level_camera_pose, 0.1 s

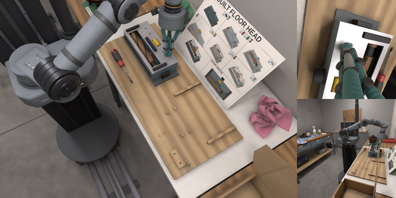R 83 791 621, -2 96 -26, -1 -26 -96, 2. Base. Camera 894, 0 89 45, 100 0 0
R521698405498596474499474404002 B500500500

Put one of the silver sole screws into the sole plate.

R521697405498596473499473404000
